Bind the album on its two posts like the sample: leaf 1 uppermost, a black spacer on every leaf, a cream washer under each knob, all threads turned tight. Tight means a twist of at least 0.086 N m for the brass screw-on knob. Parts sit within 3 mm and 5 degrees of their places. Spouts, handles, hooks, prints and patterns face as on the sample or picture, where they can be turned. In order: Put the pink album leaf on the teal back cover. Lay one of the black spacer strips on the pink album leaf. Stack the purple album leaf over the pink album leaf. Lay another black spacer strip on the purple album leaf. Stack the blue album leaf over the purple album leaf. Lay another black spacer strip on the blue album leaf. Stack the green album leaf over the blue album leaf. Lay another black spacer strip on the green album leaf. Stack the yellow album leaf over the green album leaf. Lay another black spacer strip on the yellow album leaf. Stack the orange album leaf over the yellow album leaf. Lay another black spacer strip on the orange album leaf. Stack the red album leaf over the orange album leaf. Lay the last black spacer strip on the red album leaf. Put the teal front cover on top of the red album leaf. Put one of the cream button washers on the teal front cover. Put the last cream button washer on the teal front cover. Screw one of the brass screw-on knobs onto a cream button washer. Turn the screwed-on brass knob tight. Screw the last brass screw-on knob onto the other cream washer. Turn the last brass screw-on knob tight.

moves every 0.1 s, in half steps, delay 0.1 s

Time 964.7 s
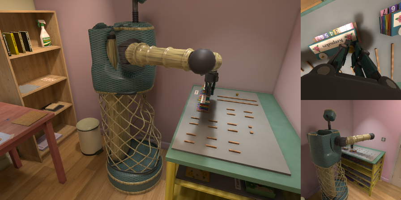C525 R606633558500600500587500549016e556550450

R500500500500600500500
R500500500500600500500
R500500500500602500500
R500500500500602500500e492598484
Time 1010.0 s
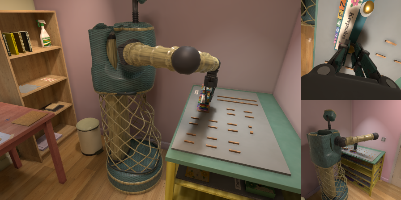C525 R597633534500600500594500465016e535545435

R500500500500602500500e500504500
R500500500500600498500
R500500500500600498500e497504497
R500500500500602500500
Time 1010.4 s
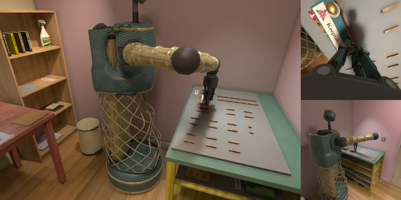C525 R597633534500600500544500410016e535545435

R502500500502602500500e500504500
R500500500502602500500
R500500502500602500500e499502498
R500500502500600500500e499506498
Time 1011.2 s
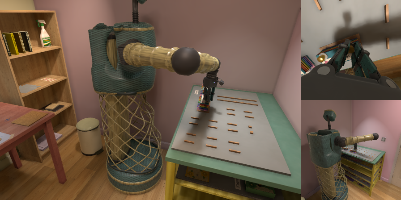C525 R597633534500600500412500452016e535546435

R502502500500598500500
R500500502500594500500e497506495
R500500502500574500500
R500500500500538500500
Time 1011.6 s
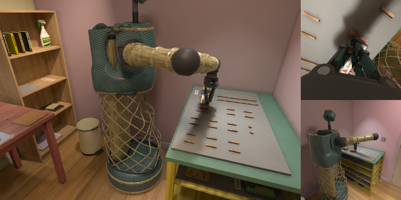C525 R597633534500600499402500520016e535546435

hold
hold
R500500502500480500511
R500500502500458500500
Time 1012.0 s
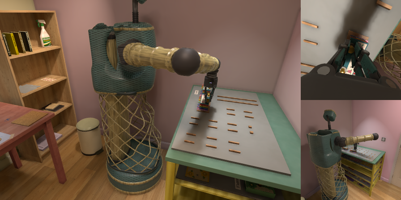C525 R597633534500600500404500528016e535546435

R500500502500432500500e499504498
R500500500500412500500
R500500500500402500500e500504500
R502500500500398500500
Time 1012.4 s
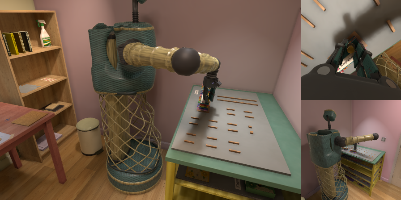C525 R597633534500600500403500474027e535546435

R500500502500398500500e501500502
R500498502500398500500
R500500500500398500500e497500497
R500500500500400500500
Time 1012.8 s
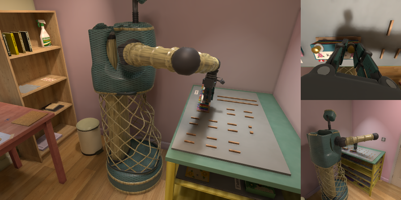C525 R597633534500600500448500414027e535546435

R500500502500400500500e499502498
R500498502500398500500
R500500502498398500500e502502500
R500500500498400500500
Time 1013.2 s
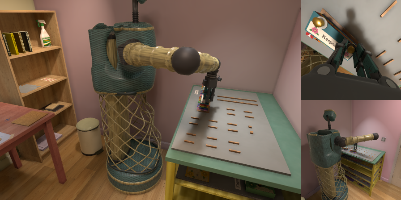C525 R597633534500600500521500402027e535545435

R500502500500400500500e500502500
R500500500500398500500
R500500502500398500500e500502500
R500498502500398500500
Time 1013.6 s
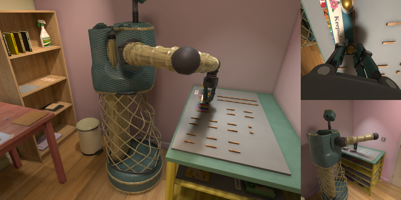C525 R597633534500600500583500444027e535545435

R500500500500400500500e497500497
R500498500500400500500
R500500502500398500500e499500498
R501498502500398498500
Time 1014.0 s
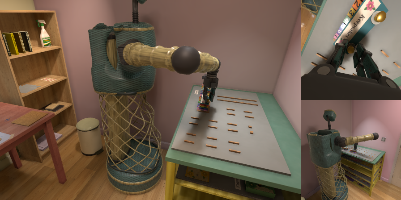C525 R597633534500600500599500516027e535545435

R500500500500400500500e500502500
R500500500498400500500
R500500502498398500500e502500500
R500498502500398500500
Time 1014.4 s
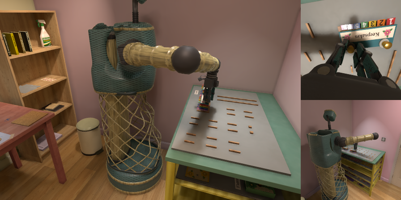C525 R597633534500600500561500579027e535544435

R500498500500398500500e497500497
R500498500500400500500e500504500
R500500502500400500500
R500500502500398500500e499500498
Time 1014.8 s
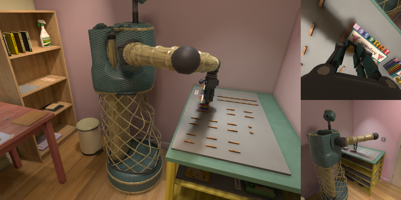C525 R597633534500600500490500599027e535545435

R500500502500400500500
R500500500500406500500e500500500
R500500500500426500500
R500500500500462500500
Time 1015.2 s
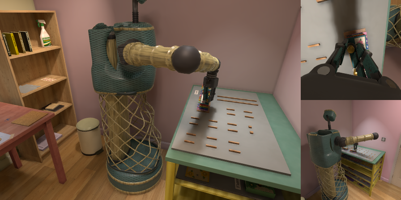C525 R597633534500600500427500568027e535544435

hold
hold
R500498502500520500480e500502500
R500500500500542500500
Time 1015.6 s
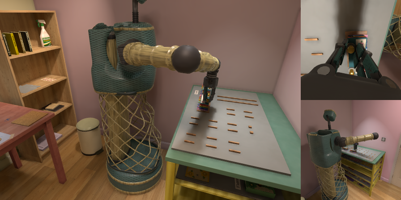C525 R597633534500600500422500562027e535544435

R500500500500568500500e500506500
R500500500500590500500
R500500500500600500500e500502500
R500500500500602500500
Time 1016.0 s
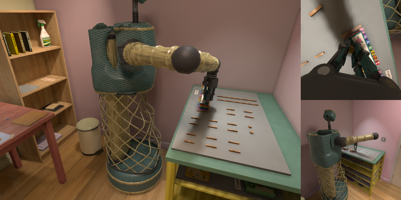C525 R597633534500600500466500594016e535544435

R500500500500602500500e501504502
R500500500500600500500
R500500500500600500500e500506500
R500500502500602500500
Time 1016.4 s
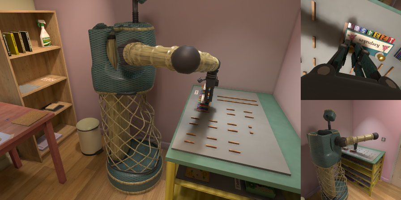C525 R597633534500600500540500592016e535544435

R500500502500602500500e499504498
R500500502500602500500
R500500500500602500500e500502500
R500500500500600500500
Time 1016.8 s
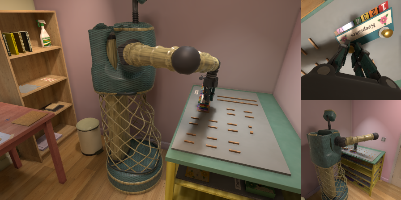C525 R597633534500600500592500539016e535545435

R500500500502600500500e497504497
R500500502500602500500e497508495
R500500502500602500500
R501500502500602500500e502502500
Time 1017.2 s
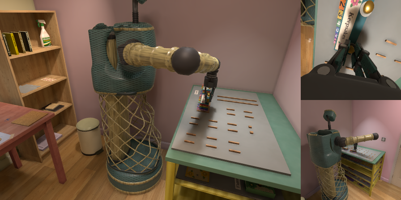C525 R597633534500600500594500465016e535546435

R500500502500602500500
R500500500500602500500e499504498
R500500500500600500500
R500500500500600500500e499506498
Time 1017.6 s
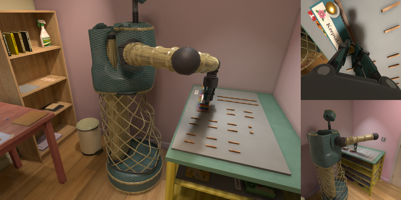C525 R597633534500600500543500410016e535546435

R500502500500602500500
R500502500500602500500e500500500
R500502500500602500500e500504500
R500502500500602498500
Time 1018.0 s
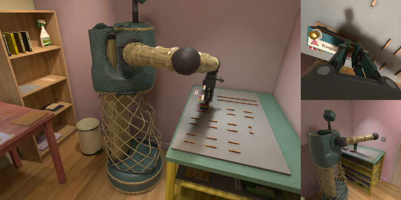C525 R597633534500600499470499405016e535546435

R500502500500602498500e497502497
R500502500502600500500
R500502500502600500500e497504497
R500502500500602500500e497508495
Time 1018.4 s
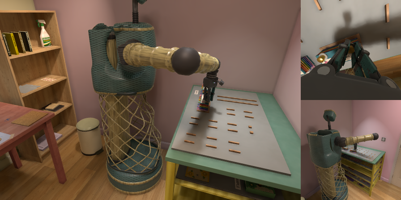C525 R597633534500600500412500452016e535546435

R500502500500600500500
R500502500500594500500e499502498
R500502500500574500500
R500502500500538500500
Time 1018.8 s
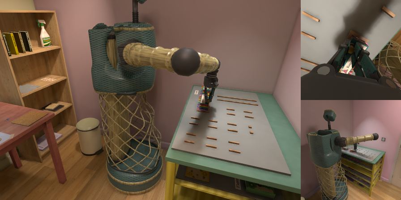C525 R597633534500600500402500521016e535546435

hold
hold
R500500500500500500500
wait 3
R500500500500480500511
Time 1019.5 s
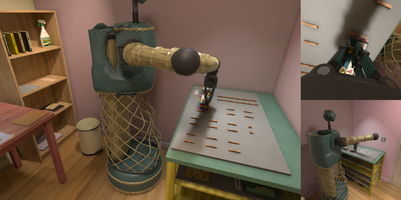C525 R597633534500600500405500531016e535546435

R500500500500458500500
R500500500500432500500e500502500
R500500502500410500500
R500500502500400500500e500502500
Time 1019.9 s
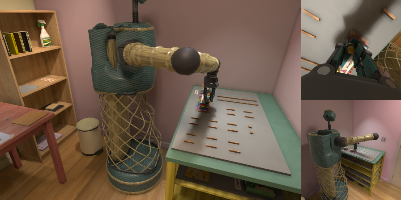C525 R597633534500600500400500502027e535546435

R501500502500398500500
R500500500500398500500e501500502
R500498500498400500500e499500498
R498500501498400500500
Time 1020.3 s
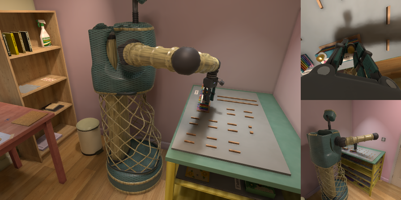C525 R598633534500600500426500433027e535546435

R500500502500398500500e500500500
R501498502500398500500
R500500500500400500500e501500502
R500500500500398500500e500504500
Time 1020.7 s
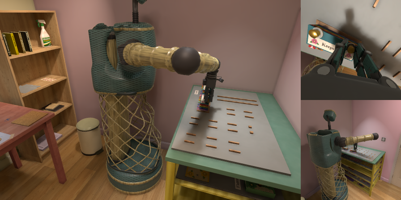C525 R597633534500600500492500400027e535545435

R500500500500398500500
R500500500500398500500e501498502
R500498502500400500500
R500498502500400500500e500500500
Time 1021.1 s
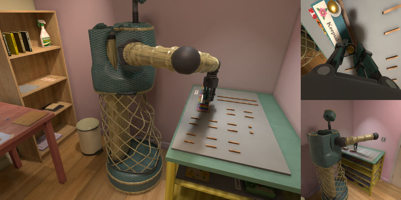C525 R597633534500600500563500423027e535545435

R500498502499398498500
R500500500499398498500e500504500
R500500500500398500500
R500500500500400500500e498500500
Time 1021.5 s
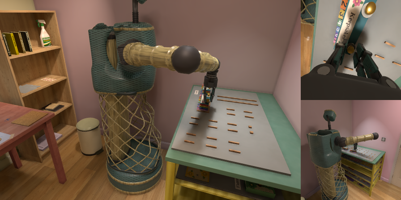C525 R597633534500600500598500478027e535545435

R500500502500400500500e500502500
R500498502500398500500
R500498500500398500500e501498502
R500500500498398500500
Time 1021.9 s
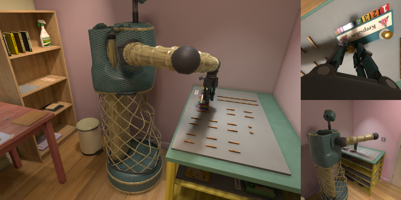C525 R597633534500600501581500559027e535544435

R500500500498398500500e502502500
R500498502500400500500
R500500502500400500500e500504500
R500498500500398500500
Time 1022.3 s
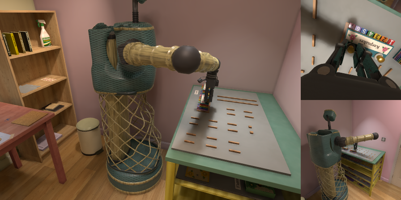C525 R597633534500600500518500598027e535544435

R500500500500398500500e497500497
R500498500500402500500
R500500502500406500500e499502498
R501498502500426500500
